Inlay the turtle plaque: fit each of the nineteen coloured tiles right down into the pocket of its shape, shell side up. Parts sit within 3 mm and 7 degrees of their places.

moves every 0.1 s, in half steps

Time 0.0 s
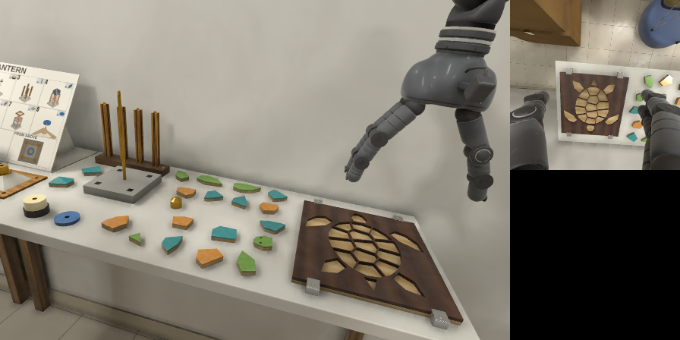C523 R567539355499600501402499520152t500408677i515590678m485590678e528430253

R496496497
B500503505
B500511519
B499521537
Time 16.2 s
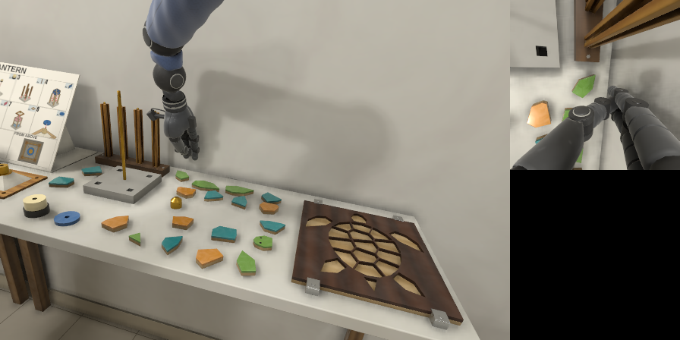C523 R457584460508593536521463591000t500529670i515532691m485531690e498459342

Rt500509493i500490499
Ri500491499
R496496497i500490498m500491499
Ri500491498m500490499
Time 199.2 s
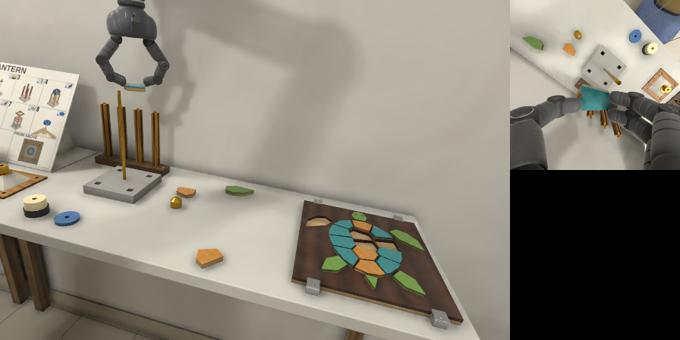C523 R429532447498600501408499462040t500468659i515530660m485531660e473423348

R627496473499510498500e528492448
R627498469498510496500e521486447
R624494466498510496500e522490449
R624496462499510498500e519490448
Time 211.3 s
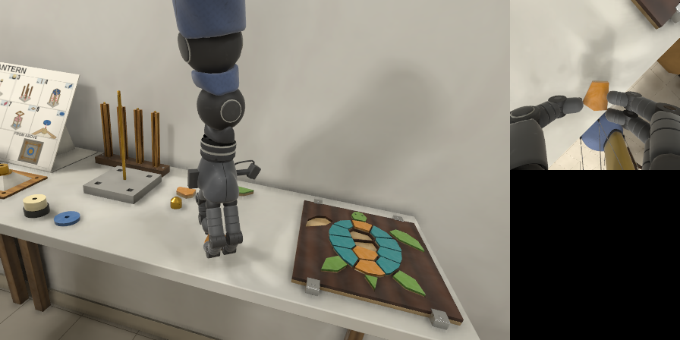C523 R492589372500600501535501406034t500470659i515527660m485528660e484413304

R574484515500578500500
R574492515499580498500
R571496514499582498500
R569496513501584497500
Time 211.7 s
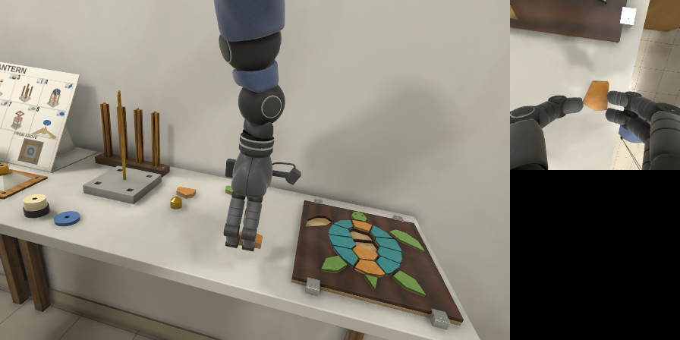C523 R508587375499600500476500403034t500470659i515527660m485528660e489418300

R566496512501584497500
R566496512499584498500
R564496513499584498500
R564498513501584497500e532548498
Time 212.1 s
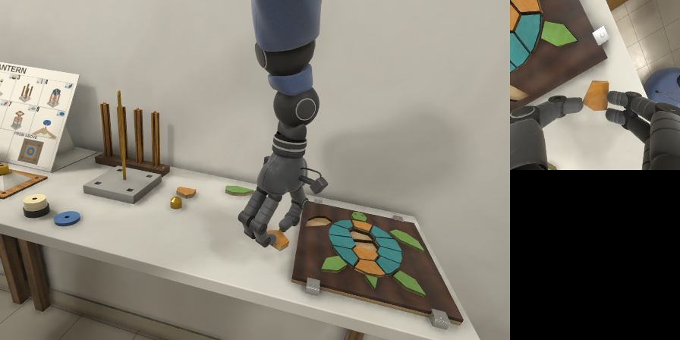C523 R523587378500600500423499436034t500470659i515527660m485528660e496427297

R563498511501584497500e530548498
R562496512500584500500
R560496513500582500500
R564496513501582497500
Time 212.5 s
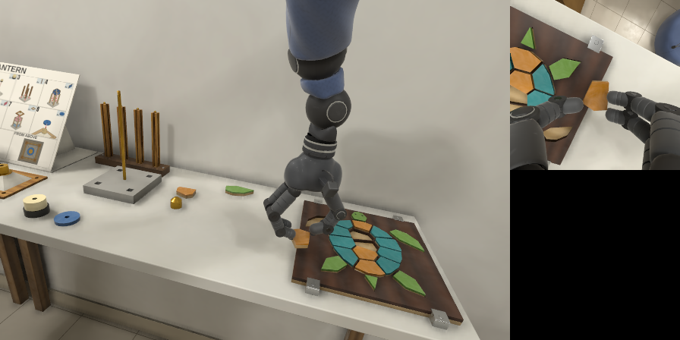C523 R536587381499600500400499493034t500470659i515527660m485528660e502436295

R564496513501584497500
R562496514499584498500
R564496513499584498500
R567498514499584498500
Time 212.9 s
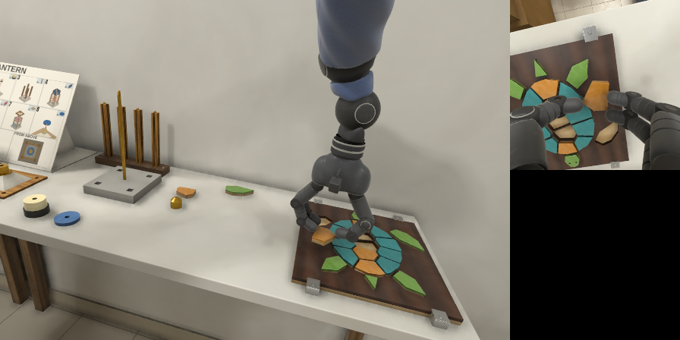C523 R551587385499600500415499553034t500470659i515527660m485528660e507448295

R571498512501582497500
R571498514501582497500
R574498515501580497500e520572537
R574500515499574498500e516572546
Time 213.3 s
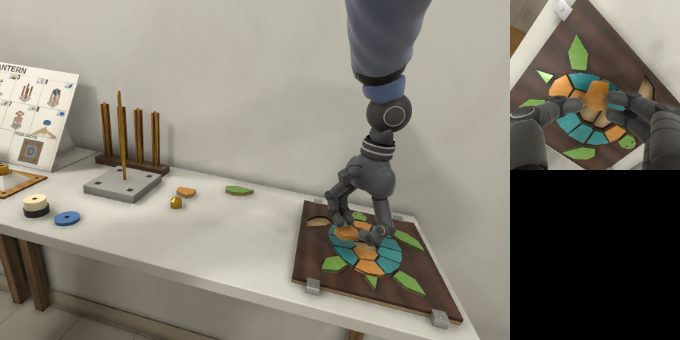C523 R567587388499600500462499592034t500470659i515527660m485528660e512461299

R565506515499564498500e512570548
R552514510501552497500
R530520503501532497500
R513520498501516497500
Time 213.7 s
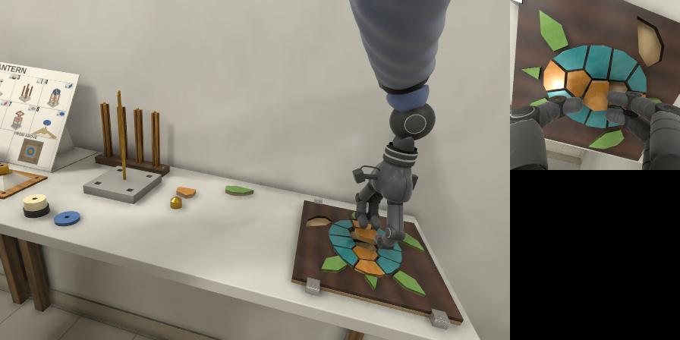C523 R579591390499600500499500600034t500470659i515527660m485528660e514472305

R501510497501506497500
hold
hold
R494498496
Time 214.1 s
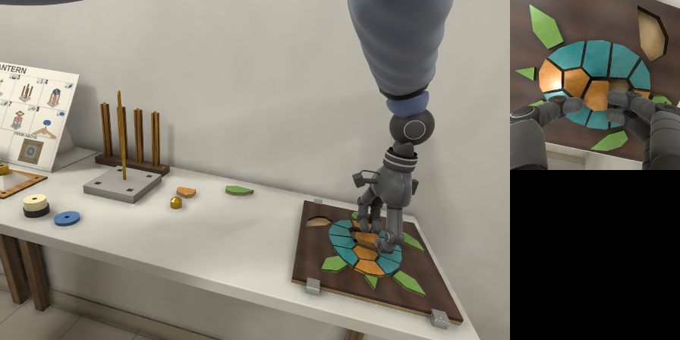C523 R579593390500600501502499600034t500470659i515527660m485528660e514474305

R494502496500500500500
R496506497
R496506497
R496506495i500496498m500499500
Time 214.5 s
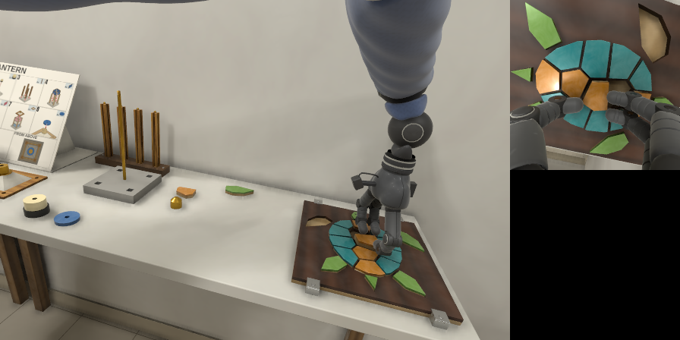C523 R579594391499600500502500600034t500470659i515527660m485528660e514475306

R496502495
R496500495
hold
hold
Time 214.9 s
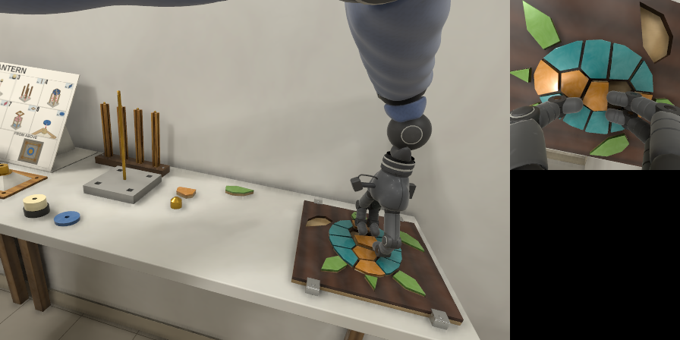C523 R579595391500600501502499600035t500470659i515527659m485528660e514475306

R497494495
R497490495
R496488495
R496486495
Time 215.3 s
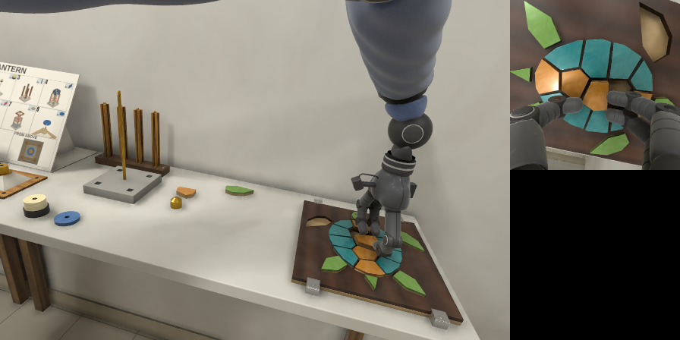C523 R579594391500600500502500600035t500470659i515527659m485528660e514475305

R496488495
hold
hold
hold
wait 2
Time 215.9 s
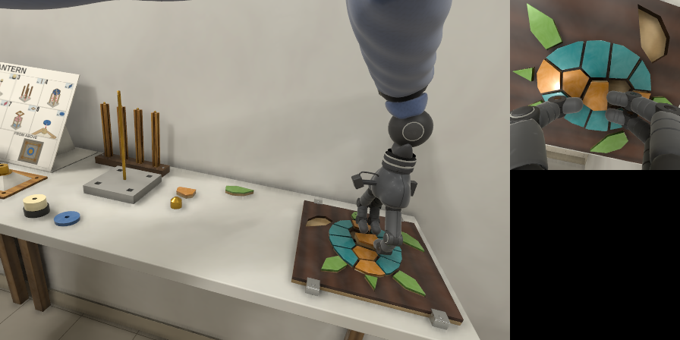C523 R579593391500600500502500600035t500470659i515527659m485528660e514474305

R492494493
hold
hold
hold
hold
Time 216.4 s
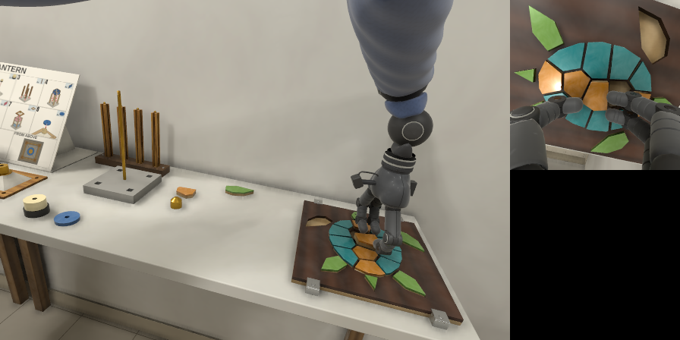C523 R579593390500600500502500600035t500470659i515527659m485528660e514474305

R496500497501502502500
R498502496500502504500
R498502496
R496502497
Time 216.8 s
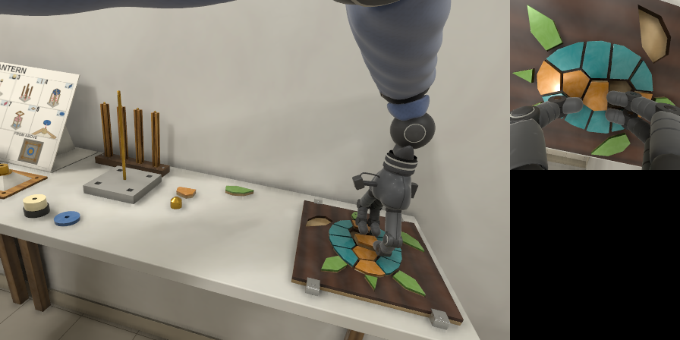C523 R579594390497600500503500600035t500470659i515527659m485528660e514476306

R496502495
R495502494
hold
R496496495
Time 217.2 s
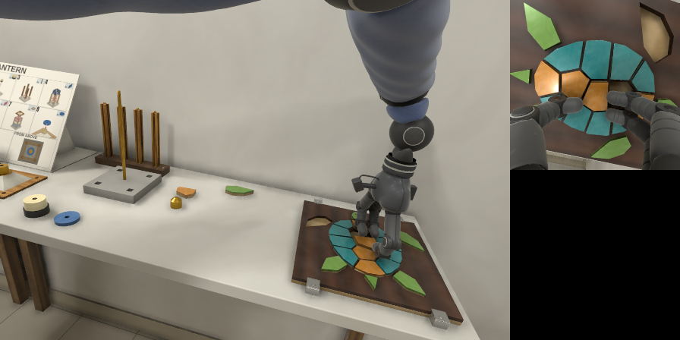C523 R579596390498600500503500600034t500470659i515527659m485528660e515476306

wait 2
Rt500502499i500498500
Rt500501500i500499500m500500501
Rt500498500i500502500m500502500
Rt500497500i500503500m500503500
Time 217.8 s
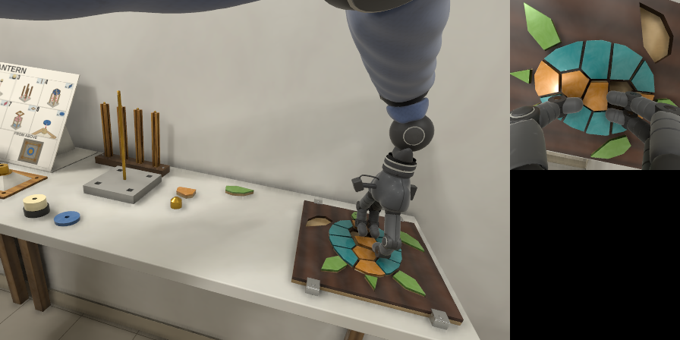C523 R579596390497600500503500600035t500470659i515527660m485528661e515476306

Rt500496500i500504500m500504500
Rt500498500
Ri500502500m500501500
hold
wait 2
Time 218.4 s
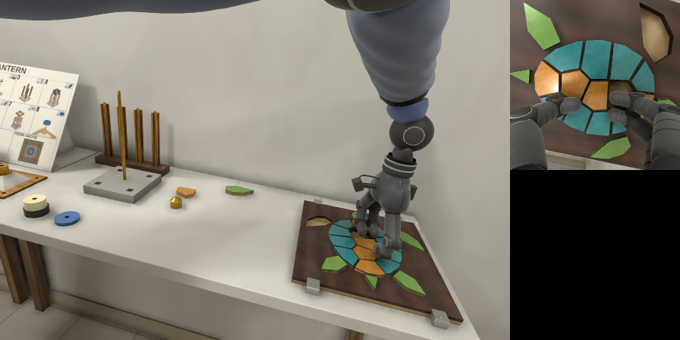C523 R579596390497600500503500600042t500467659i515531660m485532660e514476306

R496482495500496500500t500499500i500502501m500502500
R493468499500490500500
R476458510500476500500i500502500
R457460521500460500500t500499500
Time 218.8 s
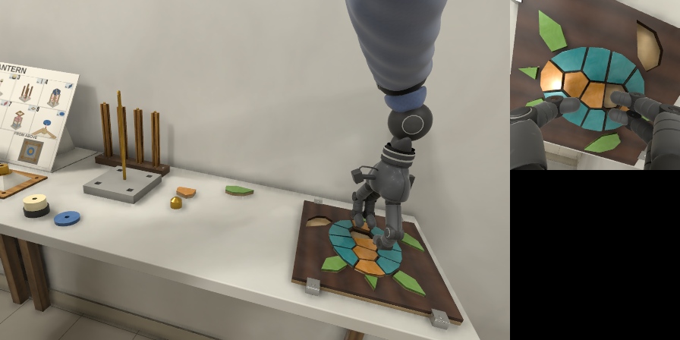C523 R576590392497600500490500600044t500466659i515533660m485533661e514472307

R437470535499444498500
R426480545500430500500
R421490548500422500500e478460542
R423494547501418502500
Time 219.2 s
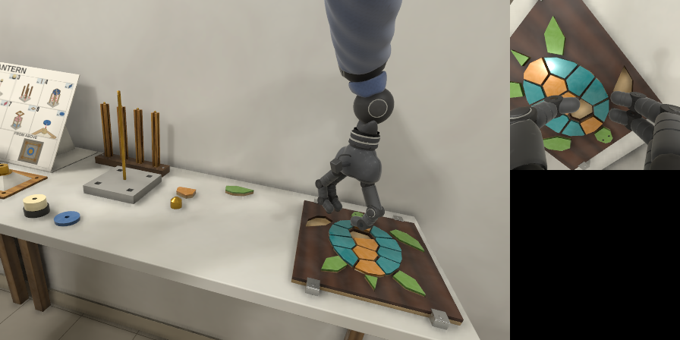C523 R561587402499600498441501581045t500465659i515533660m485533661e510462311

R424496546501418502500
R426494545503418501500
R428494544503416501500
R432494542501416502500
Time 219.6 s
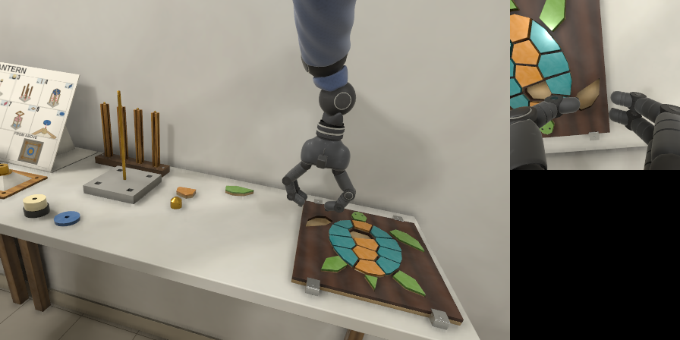C523 R546587413500600499405500531045t500465659i515533660m485533661e504453319

R432496542501416502500
R432496542503416501500e465466555
R433496541503416501500
R432494542501416502500
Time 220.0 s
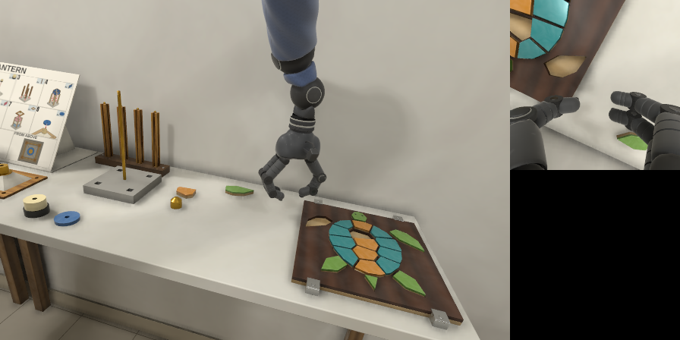C523 R532587423500600499405500469045t500465659i515533660m485533661e496443330

R430494543501416502500
R431494545503418501500
R428496544503418501500
R427496547501418502500
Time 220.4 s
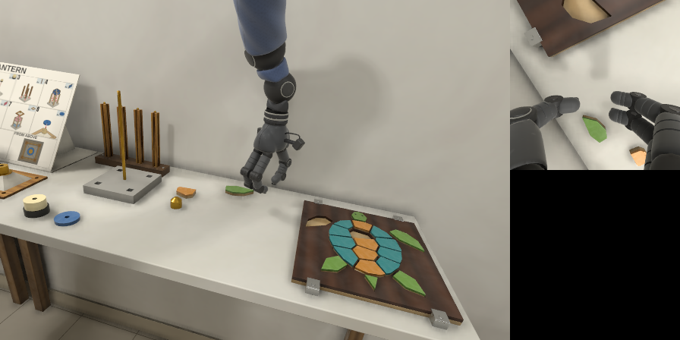C523 R516587433501600500441500419045t500465659i515533660m485533661e486435342

R424496548501420502500
R424498550501424502500
R433506544501436502500
R443514534501450502500
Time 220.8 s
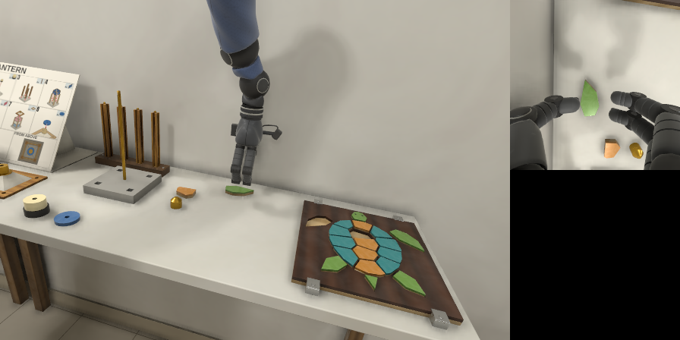C523 R502588443500600499490499401045t500465659i515533660m485533661e474431355

R463518520503466501500
R480518510503478501500
R494510501501490502500
R497500499
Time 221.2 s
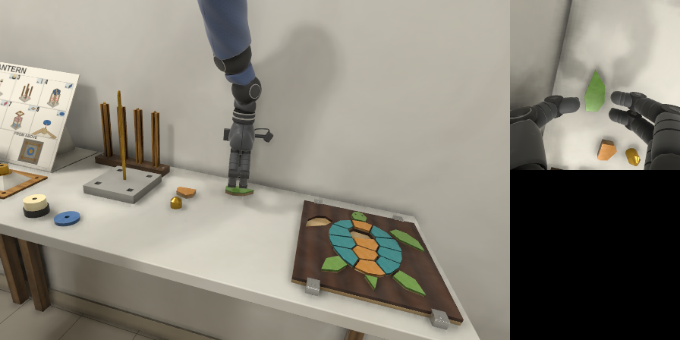C523 R498592446499600500504500400045t500465659i515533660m485533661e471432360

hold
hold
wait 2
R502496499
hold
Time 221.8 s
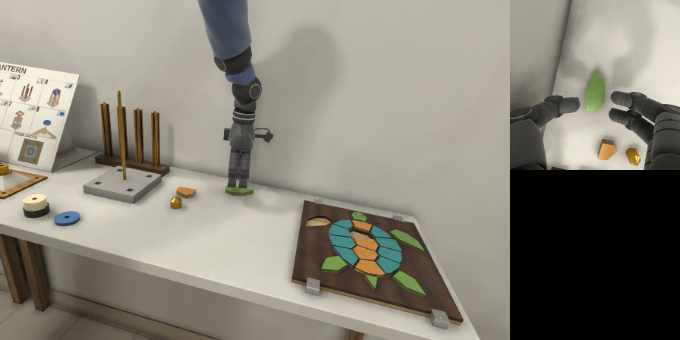C523 R498592446499600500504500400045t500465659i515533660m485533661e471432360

hold
R499496498
hold
hold
R497506499502498499500
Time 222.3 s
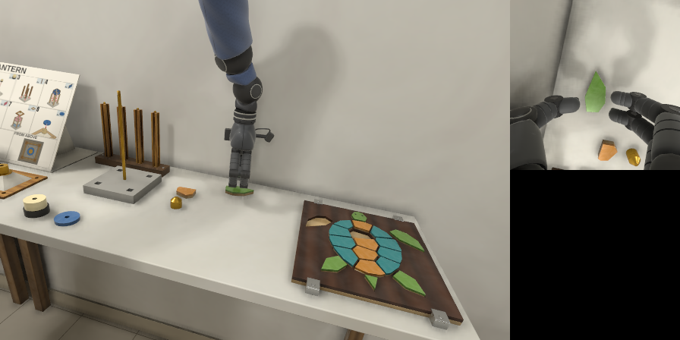C523 R498592446499600500504500400045t500465659i515533660m485533661e471432360

R497516499
R498522496
R498522496
R496516497
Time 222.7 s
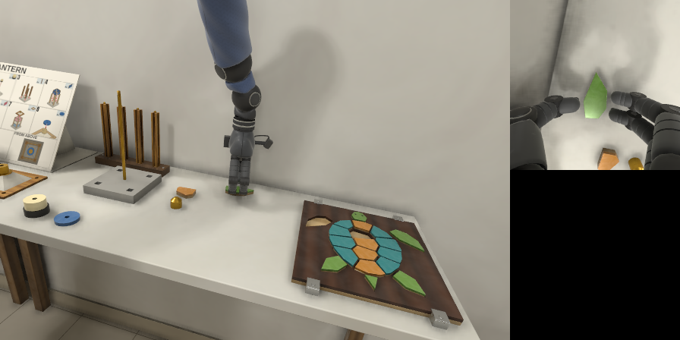C523 R498598446499600501504501400045t500465659i515533660m485533661e472435361

R497508499
hold
hold
hold
Rt500507500i500495500m500494499
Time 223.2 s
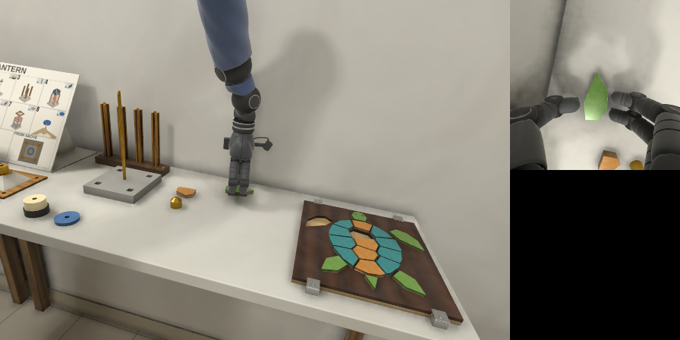C523 R498598446499600501504501400045t500465659i515533660m485533661e472436362

Rt500510500
Rt500506500i500495500
Rt500503500i500495500m500495500
Rt500496500i500495500m500500501
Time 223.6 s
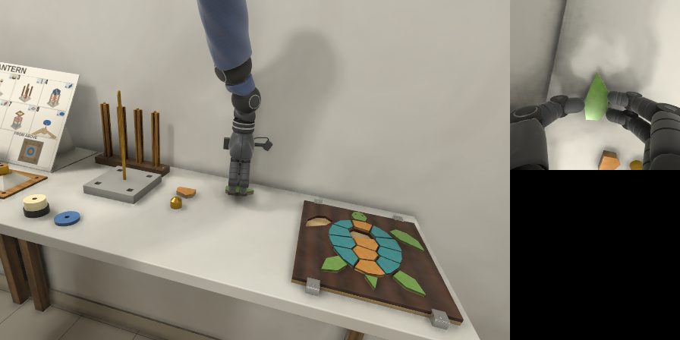C523 R498598446499600501504501400033t500472659i515527660m485528660e472436362

Rt500498499i500500499m500499500
Rt500501498i500500499m500499499
Rt500504499i500499500m500497499
Ri500498500
Rt500500501i500500501m500499500
Rt500502499i500499499m500498499
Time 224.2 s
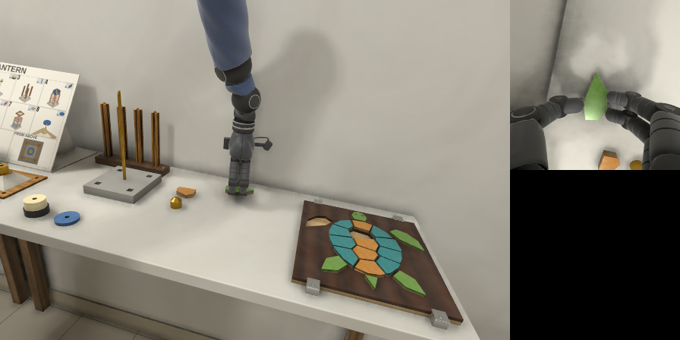C523 R498598446499600501504501400032t500472658i515526660m485527660e472436362

Rt500503499i500498499m500497499
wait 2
R498484496
R500468496500504500500
R507454492500522500500
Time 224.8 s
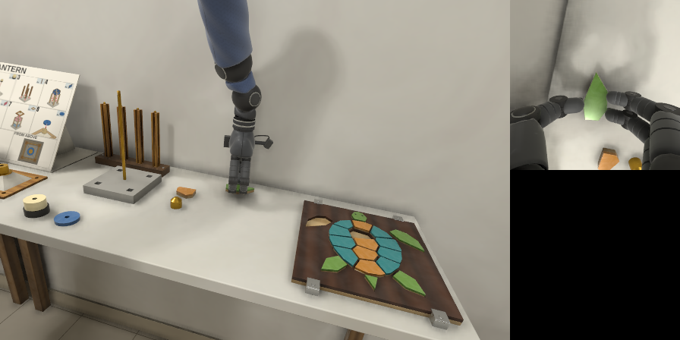C523 R498596446499600501503501400032t500472659i515526660m485527660e472434360

R519450484500542500500
R540458472500560500500
R556468464500572500500
R563482460500578500500e546526462
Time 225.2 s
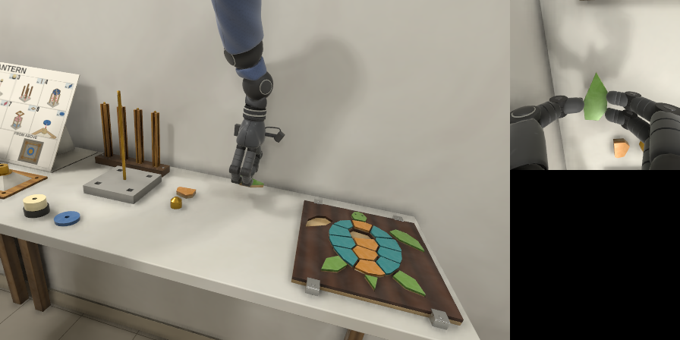C523 R505588442500600501470501405032t500472659i515526660m485527660e480433350

R560490459499582498500e543532466
R559494460497584499500
R557496461498584501500
R557496461499584498500
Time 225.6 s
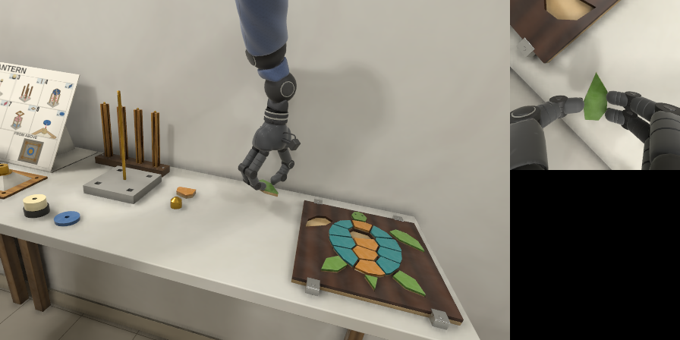C523 R518587434499600501420500440032t500472659i515526660m485527660e490440339

R557496461499584498500
R556496464499584498500
R556496464499584498500
R557496461499584498500
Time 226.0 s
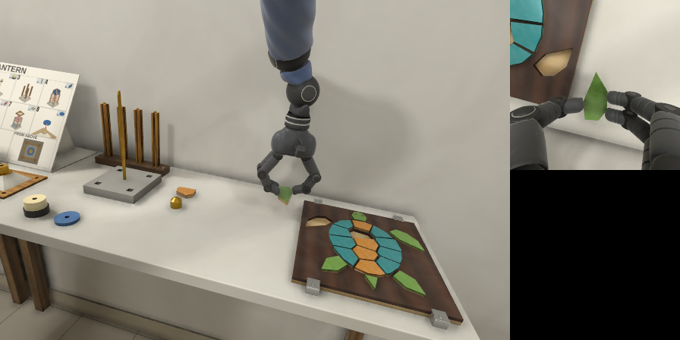C523 R532587425500600500400500506032t500472659i515526660m485527660e499448329

R560496459500582500500
R562498459500580500500
R561502457499576498500
R555506462499566498500
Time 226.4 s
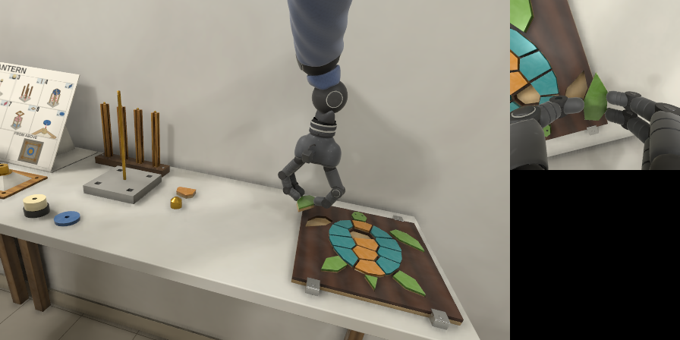C523 R546587417499600500421499562032t500472659i515526660m485527660e506458320

R547512468499552498500
R528518480499534498500
R511520490499518498500
R501512493
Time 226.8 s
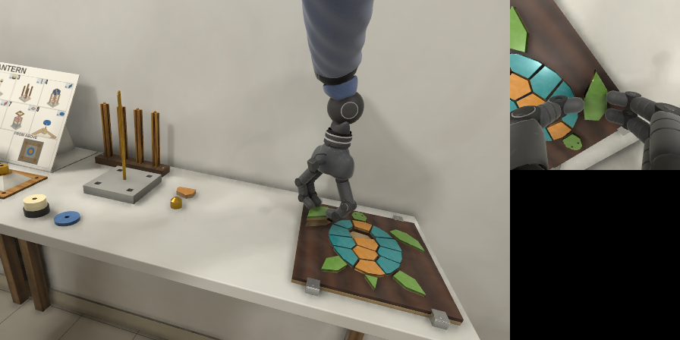C523 R553591413499600500441499581032t500472659i515526660m485527660e509464318

hold
hold
hold
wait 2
R496496497
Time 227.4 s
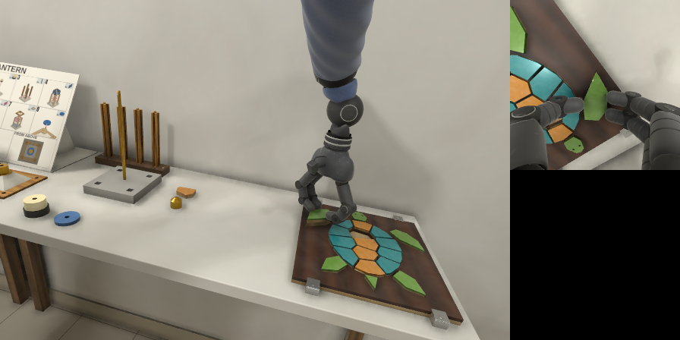C523 R553592412500600500442500581032t500472659i515526660m485527660e509465318

hold
Rt500504498i500499500
R496494497
hold
hold
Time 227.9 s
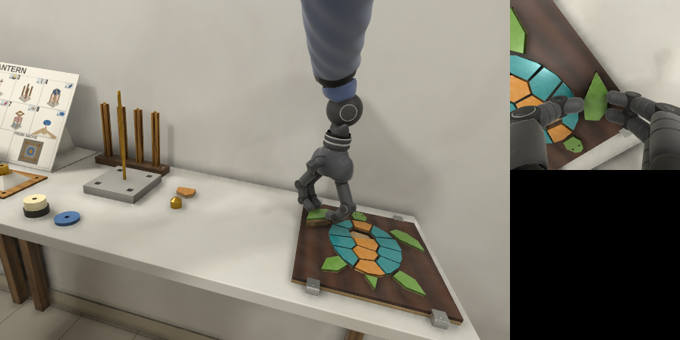C523 R553592412500600500442500581032t500472658i515527660m485528660e509465318

R498500496501500502500
R498504496
R498506496
R496506497502500499500
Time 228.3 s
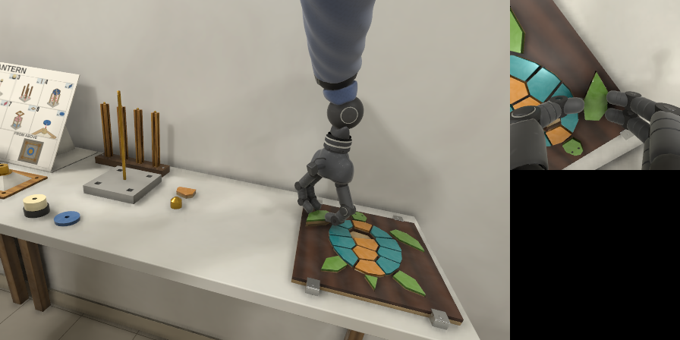C523 R553594412499600500442499581032t500472658i515527660m485528660e509466318

R496504497
R496504497
hold
hold
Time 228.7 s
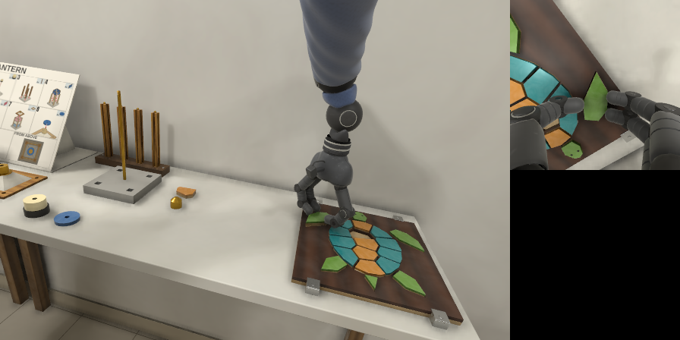C523 R553595412499600501442499581032t500472658i515527660m485527660e510467317

hold
Rt500502499i500499500m500498499
Rt500501500i500500501m500500501
Rt500498500i500502500m500502500
Rt500497500i500504500m500504500
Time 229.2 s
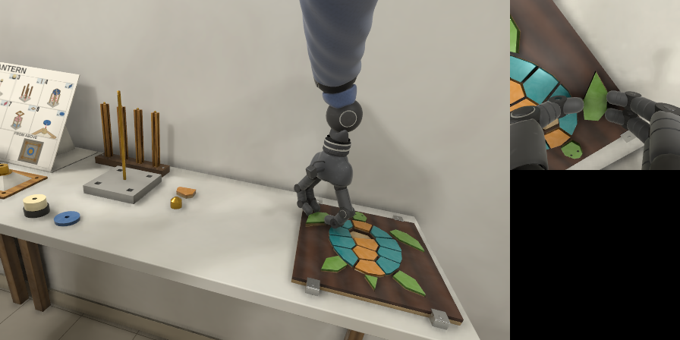C523 R553595412499600501442499581034t500471659i515527660m485528660e510467317

Rt500497500
hold
hold
Ri500501500
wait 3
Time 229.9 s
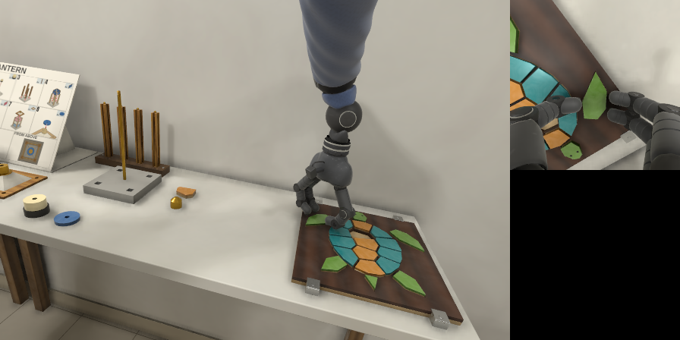C523 R553595412499600501442499581040t500468659i515531660m485531660e510467317

R498484496500498500500t500496500i500504500m500504500
R495470498500492500500
R477460502500476500500m500503500
R456460506500458500500e484460517
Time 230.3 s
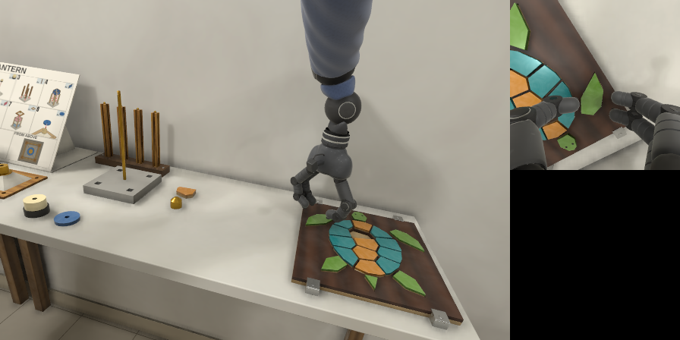C523 R550590413499600501432499574047t500464658i515534660m485534660e509463317

R437468513500442500500
R425480515499430498500
R419490517500422500500
R421494516498420501500
